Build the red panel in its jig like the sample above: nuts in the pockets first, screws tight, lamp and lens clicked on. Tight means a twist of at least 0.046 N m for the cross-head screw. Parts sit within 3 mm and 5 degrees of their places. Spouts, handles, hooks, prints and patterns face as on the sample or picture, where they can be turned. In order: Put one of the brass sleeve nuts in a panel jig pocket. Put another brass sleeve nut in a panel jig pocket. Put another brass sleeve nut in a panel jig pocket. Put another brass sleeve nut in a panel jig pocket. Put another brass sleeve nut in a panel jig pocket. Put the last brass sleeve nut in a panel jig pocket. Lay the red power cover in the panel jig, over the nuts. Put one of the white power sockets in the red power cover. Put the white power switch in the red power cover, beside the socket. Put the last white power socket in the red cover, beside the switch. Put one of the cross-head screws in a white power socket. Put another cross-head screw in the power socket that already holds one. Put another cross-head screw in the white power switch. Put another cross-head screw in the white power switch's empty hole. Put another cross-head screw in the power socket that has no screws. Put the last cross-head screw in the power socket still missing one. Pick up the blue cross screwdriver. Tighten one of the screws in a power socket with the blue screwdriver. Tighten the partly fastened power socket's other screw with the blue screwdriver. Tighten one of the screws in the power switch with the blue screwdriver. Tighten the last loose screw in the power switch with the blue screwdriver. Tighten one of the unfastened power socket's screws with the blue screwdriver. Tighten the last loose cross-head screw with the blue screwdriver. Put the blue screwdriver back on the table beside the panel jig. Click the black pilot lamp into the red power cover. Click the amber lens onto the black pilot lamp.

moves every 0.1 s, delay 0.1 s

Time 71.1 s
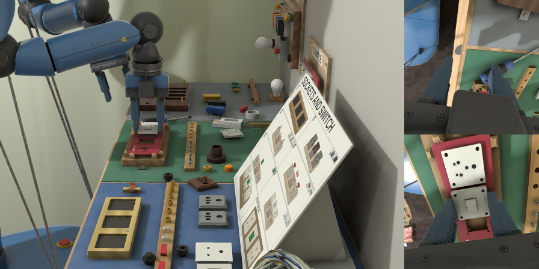C520 R471623587500600499600500503045e396573560 L450615628526597501597474502054e383570687

R500505500
hold
hold
R500500500500500500510
R500500500500500500509
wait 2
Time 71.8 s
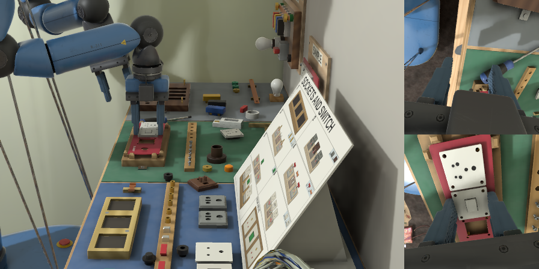C520 R471625587500600500600500503045e396573560 L450615628526597501597474502054e383570687

hold
hold
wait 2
R500490500
R503482500500500500505
R520485505500497500500
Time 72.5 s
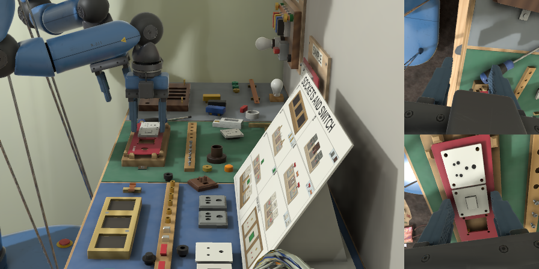C520 R471622587500600500600500503054e396573560 L450615628526597501597474502054e383570687

R538492509500494500500
R548497511500493500500
R551499513500492500500
R552499513500492500500
R551499512500492500500
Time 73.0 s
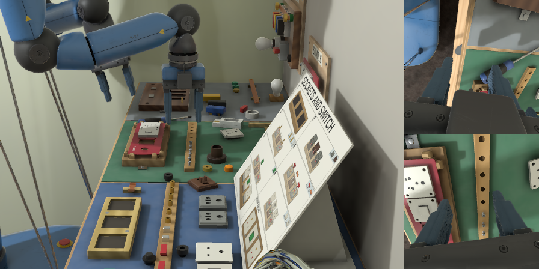C520 R494619593500600499599500515059e416572567 L450615628526597501597474502054e383570687

R550499512501492499500
R547499511501493499500
R536500509500495499500
R523500506500497499500
R511499503500498500500
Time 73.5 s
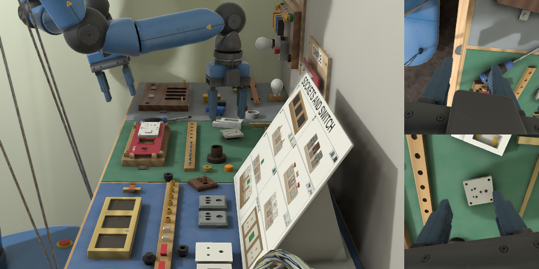C520 R518619599500600500596500527059e440563575 L450615628526597501597474502054e383570687

hold
hold
hold
R500504500
R500509500
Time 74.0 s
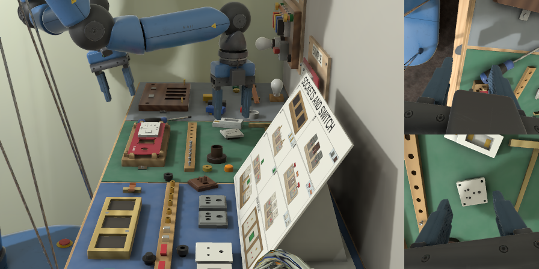C520 R519619600500600500596500528059e443561576 L450615628526597501597474502054e383570687

R501514499
R501518499
R500516499
R500511500
R500507500
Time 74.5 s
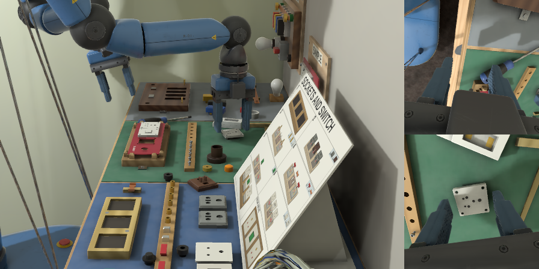C520 R520627599500600500596500528059e444561576 L450615628526597501597474502054e383570687

R500505500
hold
hold
R500500500500500499479
hold
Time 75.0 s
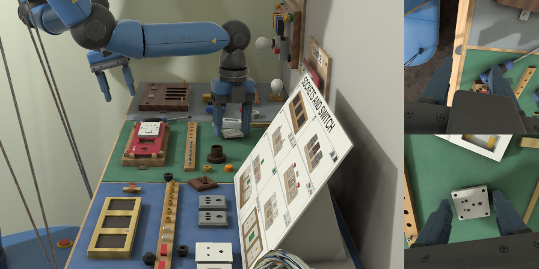C520 R520629599500600500596500528059e444561576 L450615628526597501597474502054e383570687

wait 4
R500499500500500500492
hold
hold
R500495500
R500489500
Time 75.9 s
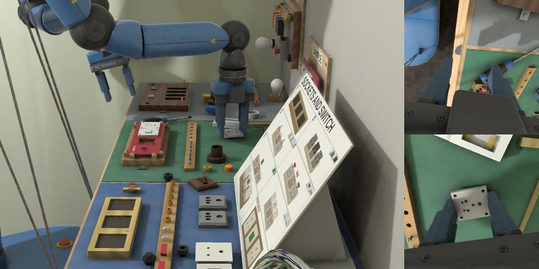C520 R520629599501600500596500528045e444561576 L450615628526597501597474502054e383570687

R500480500
R497474499
R484478493500502501500
R469488485500505501500
R460495480500507500500
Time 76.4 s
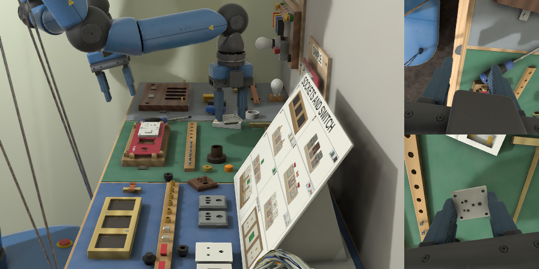C520 R517619598500600500596500527045e440563574 L450615628525597501597474502054e383570687

R456499479500507500500
R455500478500507501500
R455500479500507501500
R455501479500507500500
R456501479500507500500
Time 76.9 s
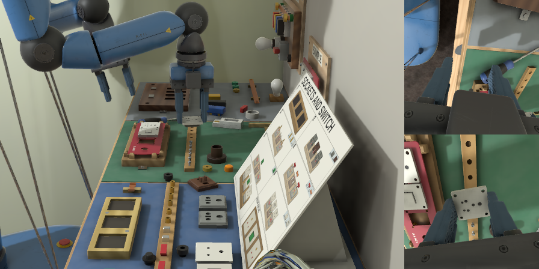C520 R494617586501600500599499514045e417571566 L450615628526597501597474502054e383570687

R457500479500506501500
R461501481499506501500
R473505487499504500500
R486509494500502500500
R495507498
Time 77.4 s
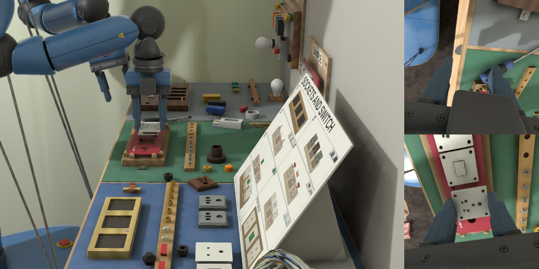C520 R473618575501600500600499503045e395573561 L450615628526597501597474502054e383570687

hold
hold
hold
R500504500499500500500
R500508500
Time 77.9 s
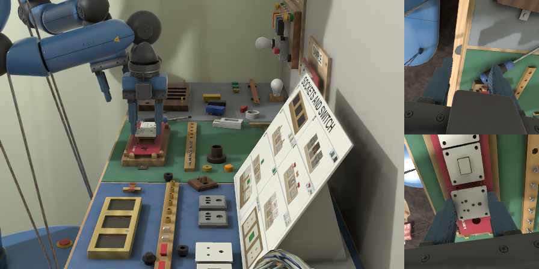C520 R471620575500600500600500502045e393573561 L450615628526597501597474502054e383570687

R500509500499500500500
R500508500
R500506500
R500504500
hold
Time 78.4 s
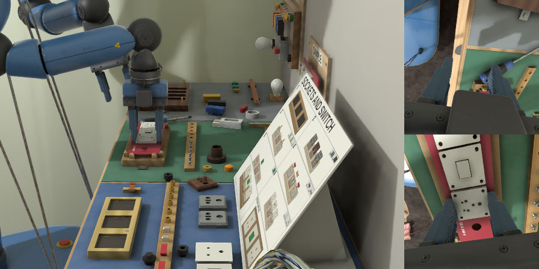C520 R471624575500600499600500502045e393573560 L450615628526597501597474502054e383570687

hold
R500501500500500500510
R500501500500500500509
hold
hold
hold
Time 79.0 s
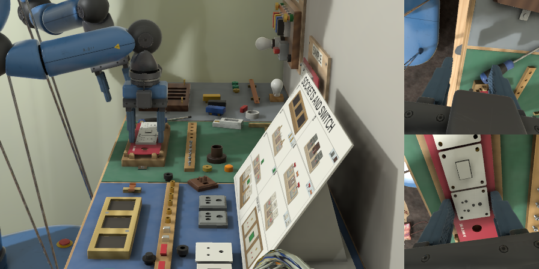C520 R471625575500600499600500502054e393573560 L450615628526597501597474502054e383570687

hold
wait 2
R500490500 L500500501502508500500
R502482500500498500460 L500500503504516500500
R509487502500485500500 L500500504506523500500
R517495503500471501500 L500500505508529500500
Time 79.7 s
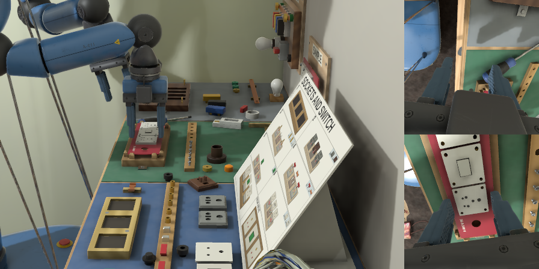C520 R472621575500600499600500504054e394573561 L450615629526597500596475490054e382570688

R521499504500465501500 L500500506509532500500
R521500504500464500500 L500500506509533500500
R521500505501463500500 L500500506508533500500
R521500505501463500500 L500499505508532500500
R521500504500463500500 L500499505509532500500
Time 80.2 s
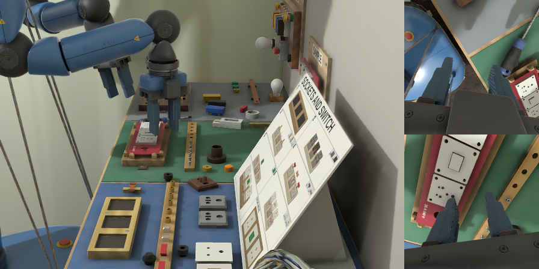C520 R482620577500600499578500563032e405573563 L450615632526597500572481434054e380569689

R521500504500463500500 L500500506509533500500
R521500504501463500500 L500500506509533500500
R520500504501465500500 L500500505508531500500
R516499504500471500500 L500500504507525500500
R512499503500478500500 L500500503505519499500
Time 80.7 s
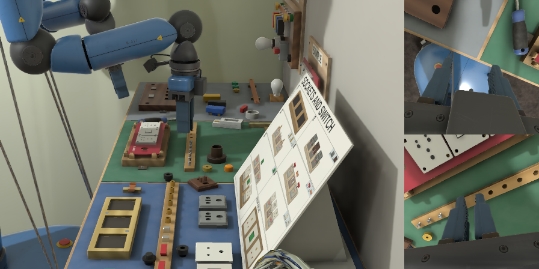C520 R494620580500600500519500598014e416572565 L450615635525597500520495402054e378568690

R507500501500488500500 L500500502502510499500
R502500500500496500500 L499500501501503500500
hold
hold
R499504500
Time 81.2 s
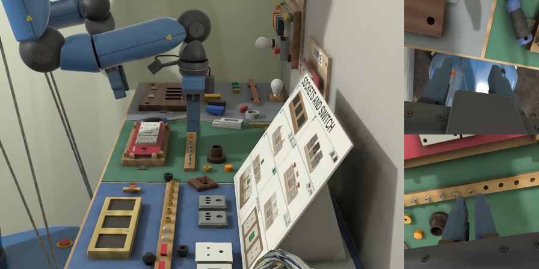C520 R497620581500600500498500600014e419571566 L449615636526597501502500400054e377568690

R500508500
R500514500
R500517500
R499513500
R500507500
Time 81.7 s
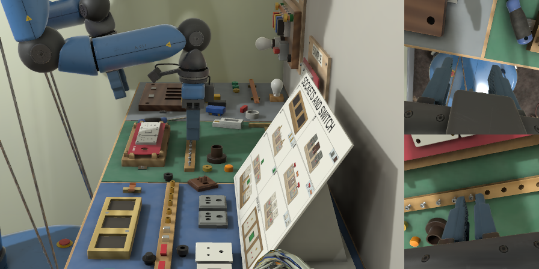C520 R497626581500600500498500600014e419571565 L449615636526597501502500400054e377568690

R500503500
hold
R500500500500500500486
hold
hold
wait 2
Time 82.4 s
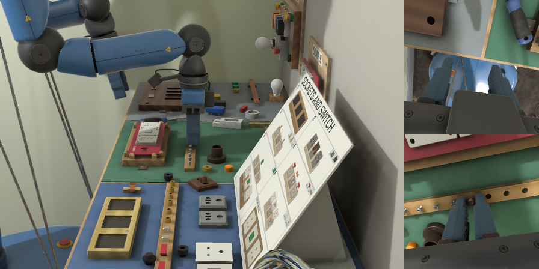C520 R497628581500600500498500600014e419571565 L449615636526597501502500400054e377568690

hold
hold
hold
R500490500
R498480502
R491477510 L500499500
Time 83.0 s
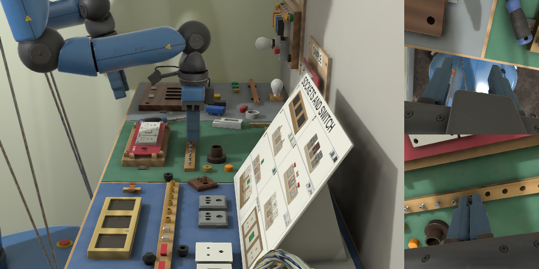C520 R497625581500600500498500600006e419571565 L449615636526597501502500400054e377568690

R482479520
R474487530
R470495536 L500500500
R469499537
R471501534
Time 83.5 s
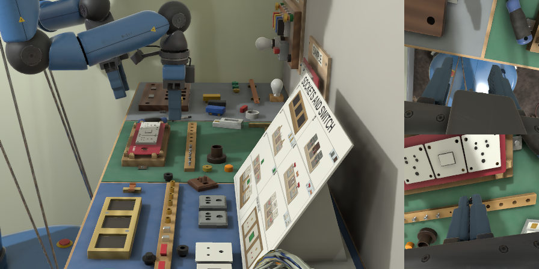C520 R484617595500600500498500600006e412572566 L449615636526597501502500400054e377568690

R479505524
R489508513
R496507505
hold
hold
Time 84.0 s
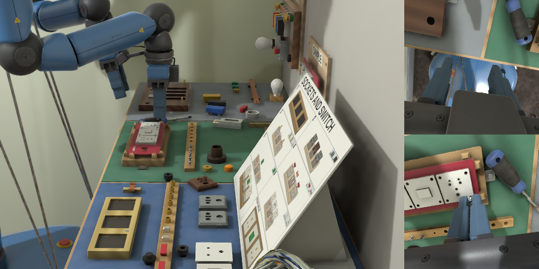C520 R476620604500600500498500600006e407573566 L449615636526597501502500400054e377568690

hold
R501502500
R501505500
R501506500
R500505500
R500504500
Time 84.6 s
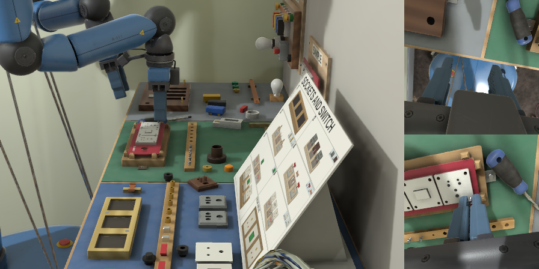C520 R477622604500600500498500600006e407573566 L449615636526597501502500400054e377568690

R500504500
hold
hold
hold
R499500500500500500510
R499500500500500500508
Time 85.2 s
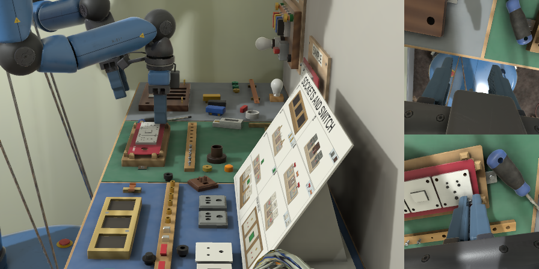C520 R477623604500600500498500600006e407573566 L449615636526597501502500400054e377568690

R500500500
hold
hold
hold
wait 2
R500490500
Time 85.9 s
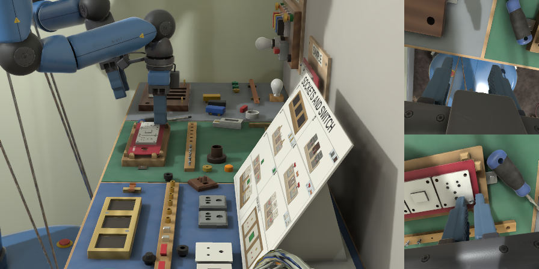C520 R477624604500600500498500600014e407573565 L449615636526597501502500400054e377568690

R502482497
R511486483
R522495468
R527499460
R528500457
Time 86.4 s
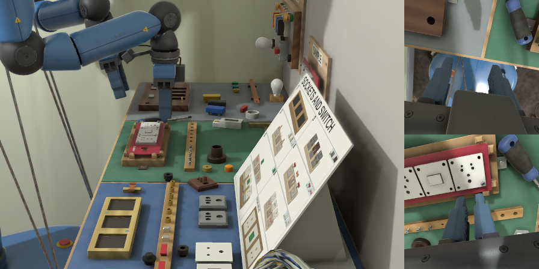C520 R482618597500600501498499600014e409573566 L449615636526597501502500400054e377568690

R528500458
R526500461
R519503472
R511506484
R504505494
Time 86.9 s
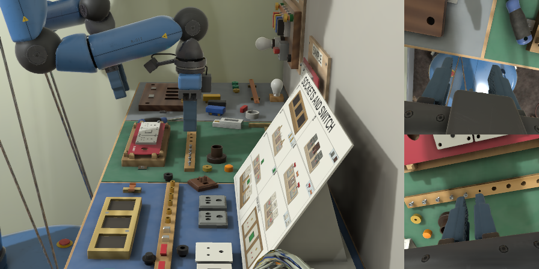C520 R496619576500600501498499600014e418571564 L449615636526597501502500400054e377568690

hold
R500499500
hold
R500501500
R500504500
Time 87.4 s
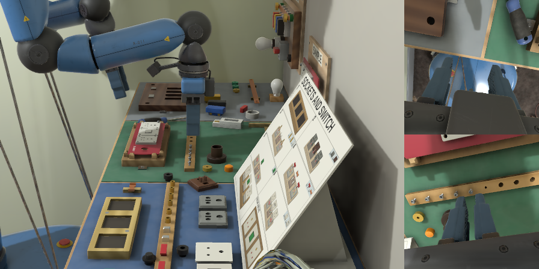C520 R497620574500600500498500600014e419571564 L449615636526597501502500400054e377568690

R499508500
R499513500
R499517500
R500514500
R500508500
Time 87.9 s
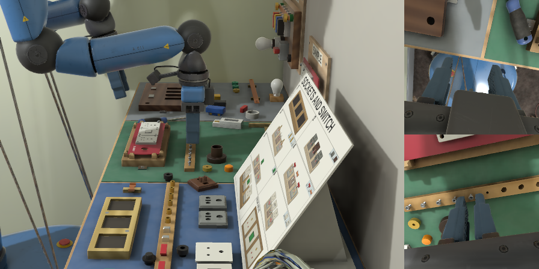C520 R497626574500600500498500600014e418571564 L449615636526597501502500400054e377568690

hold
hold
R500500500500500500486
hold
hold
hold
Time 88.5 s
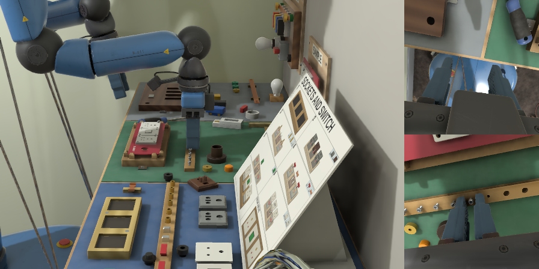C520 R497628574500600500498500600010e418571564 L449615636526597501502500400054e377568690

hold
hold
R499490500
R497480501
R487477509
